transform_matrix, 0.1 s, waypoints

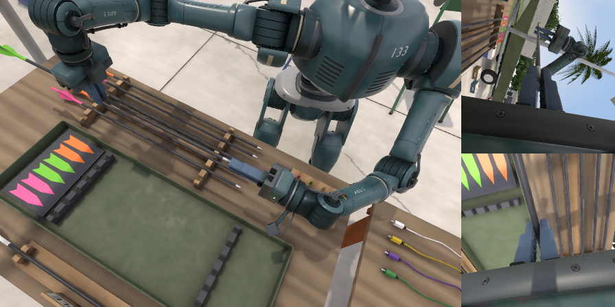R 292 -606 1020, 0 0 -100, -96 30 0, 7. L 405 -251 1022, -30 -95 0, 17 -5 98, 7. Base. Camera 664 -260 1517, -50 -1 -87, -17 98 9
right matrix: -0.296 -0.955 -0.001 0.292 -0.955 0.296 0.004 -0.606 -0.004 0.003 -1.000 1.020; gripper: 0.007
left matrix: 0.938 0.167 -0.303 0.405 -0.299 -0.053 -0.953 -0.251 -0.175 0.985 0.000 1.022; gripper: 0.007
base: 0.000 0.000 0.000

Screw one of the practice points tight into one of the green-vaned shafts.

right matrix: -0.293 -0.956 0.002 0.291 -0.956 0.293 0.002 -0.605 -0.002 -0.002 -1.000 1.020; gripper: 0.000
left matrix: 0.946 -0.114 -0.305 0.404 -0.301 0.045 -0.952 -0.251 0.122 0.993 0.008 1.022; gripper: 0.015
base: 0.000 -0.001 0.001
